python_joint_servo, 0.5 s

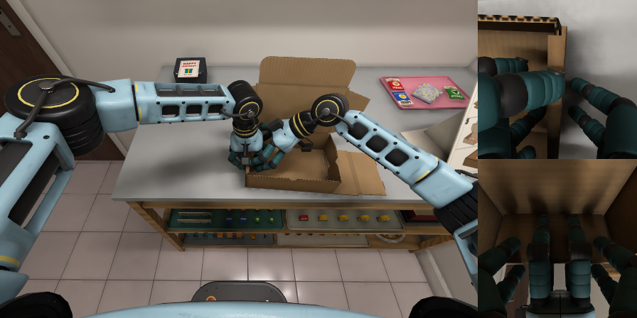R joints 49 41 -56 100 -91 66 47, 478 -43 877, 4 68 -73, -100 6 0, 79, tips 19 -48 131, 19 47 131, -19 48 131, -19 -47 131. L joints 89 10 -105 79 -86 70 156, 477 -25 832, 0 -9 -100, 4 99 -9, 26, tips 19 21 131, 19 -21 131, -19 -21 131, -19 21 131. Torso joints 652. Base. Head 1 55. Camera 121 0 1342, 58 1 -82, 1 -100 0
right.servo_j([0.856, 0.717, -0.979, 1.745, -1.582, 1.147, 0.817])
right.gripper.move(0.079)
right.move_thumb(0.019, -0.048, 0.131)
right.move_index(0.019, 0.047, 0.131)
right.move_middle(-0.019, 0.048, 0.131)
right.move_ring(-0.019, -0.047, 0.131)
left.servo_j([1.561, 0.181, -1.838, 1.383, -1.494, 1.220, 2.715])
left.gripper.move(0.026)
left.move_thumb(0.019, 0.021, 0.131)
left.move_index(0.019, -0.021, 0.131)
left.move_middle(-0.019, -0.021, 0.131)
left.move_ring(-0.019, 0.021, 0.131)
torso.move(0.652)
base.move(0.000, 0.000, 0.000)
head.move(0.010, 0.954)

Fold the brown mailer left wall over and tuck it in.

right.servo_j([0.867, 0.723, -0.988, 1.767, -1.607, 1.157, 0.856])
right.move_index(0.019, 0.048, 0.131)
right.move_middle(-0.019, 0.045, 0.132)
right.move_ring(-0.019, -0.049, 0.132)
left.servo_j([1.560, 0.178, -1.837, 1.377, -1.493, 1.222, 2.711])
left.gripper.move(0.027)
torso.move(0.651)
